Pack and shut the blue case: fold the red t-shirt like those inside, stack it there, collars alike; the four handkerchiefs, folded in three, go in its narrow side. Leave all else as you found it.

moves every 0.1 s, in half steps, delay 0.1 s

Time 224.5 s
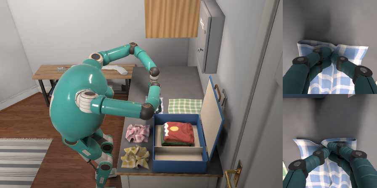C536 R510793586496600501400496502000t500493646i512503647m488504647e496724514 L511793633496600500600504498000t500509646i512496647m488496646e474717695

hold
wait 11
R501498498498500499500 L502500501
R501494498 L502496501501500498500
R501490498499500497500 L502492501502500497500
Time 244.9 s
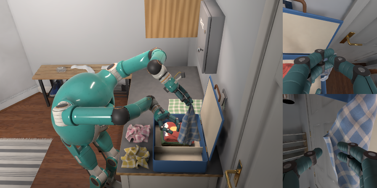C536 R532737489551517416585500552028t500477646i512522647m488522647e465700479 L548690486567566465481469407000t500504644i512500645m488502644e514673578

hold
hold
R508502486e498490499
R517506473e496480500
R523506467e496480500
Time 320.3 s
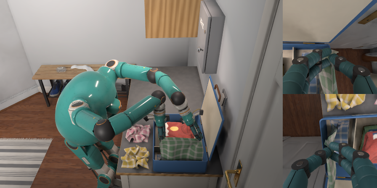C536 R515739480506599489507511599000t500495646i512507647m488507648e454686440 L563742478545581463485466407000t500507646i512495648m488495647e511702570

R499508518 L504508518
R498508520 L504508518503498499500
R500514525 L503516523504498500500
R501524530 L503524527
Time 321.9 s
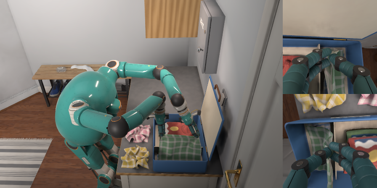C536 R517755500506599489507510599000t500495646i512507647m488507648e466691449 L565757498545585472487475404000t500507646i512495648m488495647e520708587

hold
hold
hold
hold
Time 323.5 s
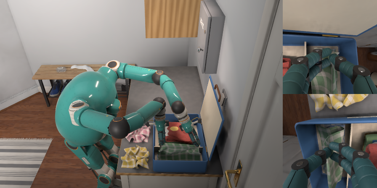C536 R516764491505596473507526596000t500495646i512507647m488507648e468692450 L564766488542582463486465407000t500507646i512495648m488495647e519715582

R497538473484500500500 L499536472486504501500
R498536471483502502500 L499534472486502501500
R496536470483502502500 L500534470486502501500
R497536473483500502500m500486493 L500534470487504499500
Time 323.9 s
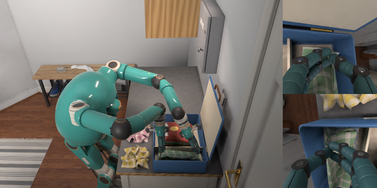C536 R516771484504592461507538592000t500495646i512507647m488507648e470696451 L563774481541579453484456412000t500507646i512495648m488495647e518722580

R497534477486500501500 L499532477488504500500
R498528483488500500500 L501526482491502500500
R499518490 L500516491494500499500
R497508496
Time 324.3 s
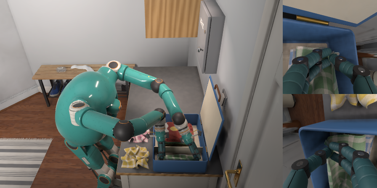C536 R516777479503588452507547588000t500495646i512507647m488507648e472699452 L563780476539575446482449416000t500507646i512495648m488495647e516728578

hold
hold
R498514499491500500500 L503510499496502500500
R498526499486502501500e522512526 L502520497495502502500
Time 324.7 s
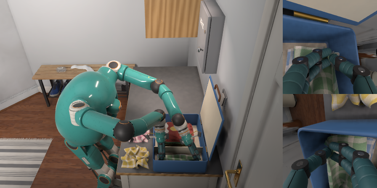C536 R516778478504587452507548587000t500495646i512507647m488507648e472699452 L563781476540574445482448417000t500507646i512495648m488495647e516728578

R499530502493502501500e515512518 L502522501501500503500
R499522506504500500500 L503512504510498503500
R498516508514498499500 L502508505517496503500
R499508511522498498500 L501504507521496503500
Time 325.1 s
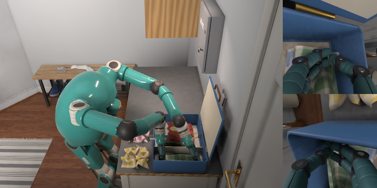C536 R516783479503585448507552585000t500495646i512507647m488507648e474702455 L563785476538575446482448416000t500507646i512495648m488495647e515730577

R500504512526500498500 L501502510522496501500
R500504512528500499500 L501502510522496501500
R499502513526500498500 L501502510522494501500
R498502515524500497500 L500500512522494501500
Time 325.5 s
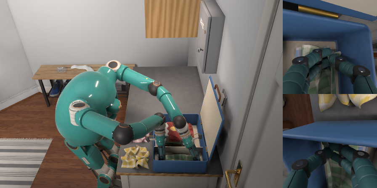C536 R516785481504593463507537593000t500495646i512507647m488507648e470702449 L563786478538583459485461409000t500507646i512495648m488495647e512727570

R498502515523498499500 L502498513520496502500
R499500513523498499500 L503498511518498501500
R501500507516500500500 L501498507512498500500
hold
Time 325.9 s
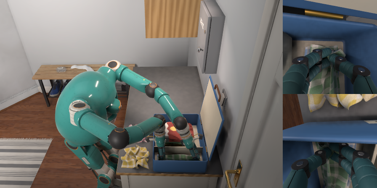C536 R516785485506598479507520598000t500495646i512507647m488507648e466704444 L564786481539588472488475404000t500507646i512495648m488495647e507725563

hold
hold
hold
R501500503503500499500t500517491 L499498502504500500500i500513493m500512494
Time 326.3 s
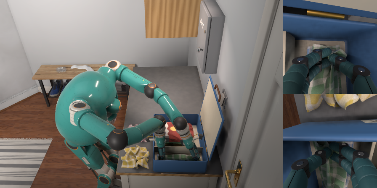C536 R516785485506598482507517598000t500495646i512507647m488507648e465704444 L564786481539588474489477403000t500507646i512495648m488495647e506724562

R502498505507500499500t500509494i500493496m500493496 L500496504507498499500t500491494i500506495m500505496
R501494507510500499500t500494498i500505498m500506498 L499494506509498500500t500505498i500493498m500493499
R502492505510500499500t500483499i500514499m500514499 L497494505509498500500t500515500i500485500m500484500
R502492505509498500500t500482500i500516500m500516500 L497492505509498500500t500517501i500483500m500483501
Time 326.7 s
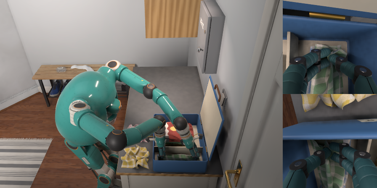C536 R516784486506599487507512599000t500493645i512508646m488509646e464704443 L563785482539590479490482402000t500508644i512492646m488492646e504724560

R502494505509500500500m500512501 L498492503510498499500i500488501
R501494507510500499500t500495500i500505500m500505500 L501492503510498499500t500505500m500495500
R501492507510500499500i500501500 L497492505507498499500e444496448
R500492504510500499500 L497492505505498498500e474498476
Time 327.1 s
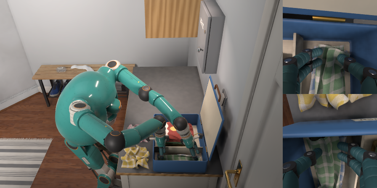C536 R517783488507600494506505600028t500477645i512522646m488522647e462704441 L563784484540591486491488401028t500523645i512478647m488478647e497722553

R500492504509500500500 L500494504e511498504
R501496503 L500502504502500501500e518500512
R503496502 Le509500505
hold
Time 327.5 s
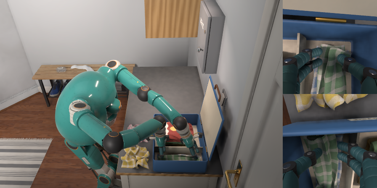C536 R517781489507600499506500600028t500477645i512522646m488522646e460704440 L563783485540591488492491401028t500523645i512478647m488478647e495722551

hold
R499490502 L500490500498500499500
R501482503501500498500 L500482504496500500500e561484559
R502478501e496484500 L500478512493502501500e565480564
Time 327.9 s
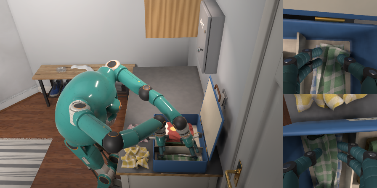C536 R517780489507600499506500600028t500477645i512522646m488522646e460704440 L563781484540591487491490401028t500523645i512478647m488478647e497722553

R500474500 L496476511493502501500
R499466502 L494464510490500501500
R497458501 L485444524490494506500
R499448502497500501500 L476422539489488512500
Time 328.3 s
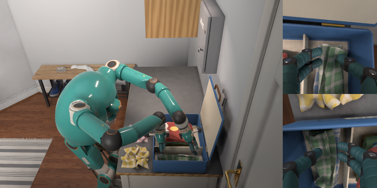C536 R517774489507600500506500600028t500477645i512522646m488522646e459700440 L562774487540590481491483402028t500523645i512478647m488478647e509717565

R499442502495500502500 L472412546490486515500
R499446502495500502500 L471418548491484516500
R498468499 L471442552495478518500
R498490499 L471470557498474520500
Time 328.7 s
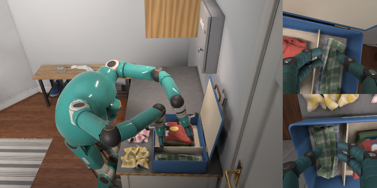C536 R516762489507600497506503600028t500477645i512522646m488522646e459695440 L556757496533592478505476403028t500523645i512478647m488478647e518707580

R500498500 L470482561501472519500
R502496501 L470482561501472519500
L470480561503472520500
R500498500 L470482561504470518500
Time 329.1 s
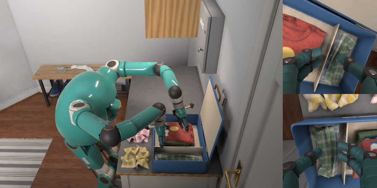C536 R516761489507600497506503600028t500477645i512522646m488522646e459695440 L550752509524596484528477407028t500523645i512478647m488478647e521704591

R500498500 L469482560505470516500
L470482561505472516500
R500498500 L470482561506472517500
R500498500 L473484556506474515500
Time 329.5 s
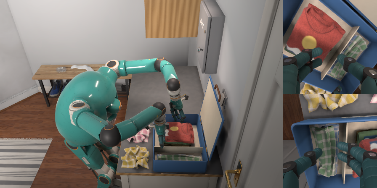C536 R516761489507600497506503600028t500477645i512522646m488522646e459694441 L543748523515598491549484415028t500523645i512478647m488478647e523702601

L483490534504484509500
hold
hold
hold
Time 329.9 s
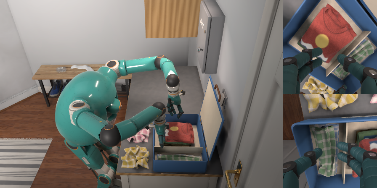C536 R516761489507600497506503600028t500477645i512522646m488522646e459694441 L540747529510599494559489420028t500523645i512478647m488478647e524700606

hold
B499499498
B497497487
B493492470
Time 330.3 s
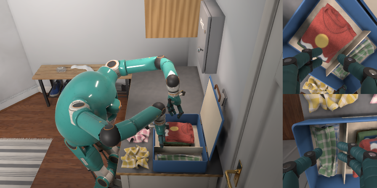C536 R516761489507600497507503600028t500477645i512522646m488522646e458694440 L540747528510599494558489419028t500523645i512478647m488478647e524700605

B489487453
B487485445
B487486447
B490489458
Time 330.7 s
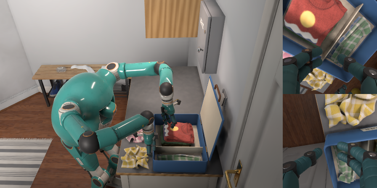C536 R498761471506600496521503598028t500477645i512522646m488522646e438694432 L527747506510599493546490412028t500523645i512478647m488478647e523700588

B495494477
hold
hold
hold
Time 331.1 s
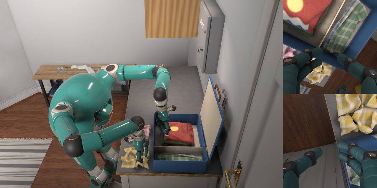C536 R490761464506600496526503596028t500477645i512522646m488522646e423694428 L521747498509599493541490409028t500523645i512478647m488478647e520700576

hold
hold
hold
hold
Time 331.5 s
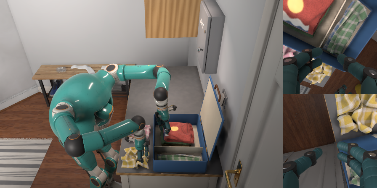C536 R490761464506600495526503596028t500477645i512522646m488522646e424694428 L521747498509599492541489409028t500523645i512478647m488478647e521700577

R494500503500484500500t500496500i500504500m500504500 L484502507499492502500t500504500i500496500m500496500
R486498504501468503500 L470504513499486502500
R484498505501464503500 L463506516499482502500
R485498506501464503500 L463506516501482503500
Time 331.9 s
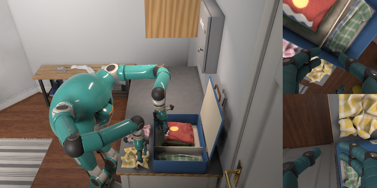C536 R488760465505600497512503599034t500474645i512525646m488525646e423695428 L517747500509599492547489412034t500526645i512475647m488475647e521701578

R485498506502462501500 L463506516500482504500
R485498506502462501500 L463506516500482504500
R485500506499462502500 L463506516499482502500
R485500506499462502500e490494497 L465504517499482502500
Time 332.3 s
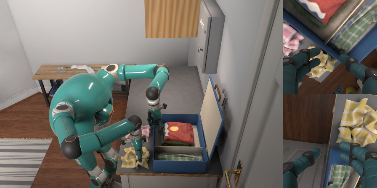C536 R485760466505600499484502599035t500473645i512526646m488526646e420695426 L509749504507600493559490420036t500527645i512474647m488474647e522701580

R485498506502462501500 L465504517500482504500
R484496507502462501500 L463506516500482504500
R483500506502462501500 L464508515501482503500
R484498505502464501500 L464506515501484503500
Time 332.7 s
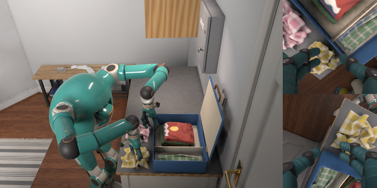C536 R482760468504600501456501590036t500473645i512526646m488526646e418695426 L501750507506600493569491428036t500527645i512474647m488474647e522701582

R485498506502464501500 L463506516501484503500
R485500506500462500500 L464506515501482503500
R484502505500464500500 L464514507500478504500
R484504505500464500500 L461520501498476503500
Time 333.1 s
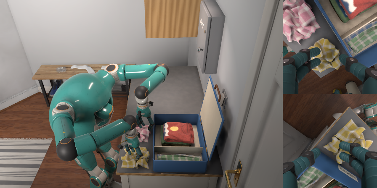C536 R478760469504600503433500574036t500473645i512526646m488526646e416696425 L494751510505600494579493439036t500527645i512474647m488474647e522701582

R484506505502466501500 L463524497498476503500
R484506505502466501500e490498497 L463524496500474504500
R484506505500466500500 L463522496500474504500
R484506505501466498500 L461522496500476504500
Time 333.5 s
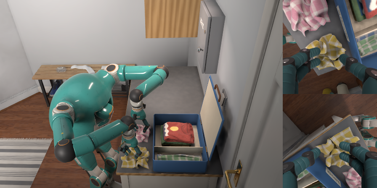C536 R475761470502600504416499555036t500473645i512526646m488526646e414697424 L485756510503600495589495455036t500527645i512474647m488474647e522703578

R484506505501466498500 L461524496500476504500
R482506504500466500500 L463524496499474502500
R482506504502464501500 L463522496499474502500
R484504505503464499500 L463522497500476504500
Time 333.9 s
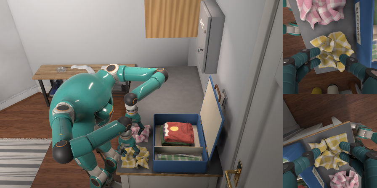C536 R471762471501600505405500531036t500473645i512526646m488526646e412697423 L477761509502600495596497472036t500527645i512474647m488474647e520705574

R484506505501466498500 L461524496500476504500
R484506505500468500500 L465522497500476504500
R491504504500480500500 L478514499499484502500
hold
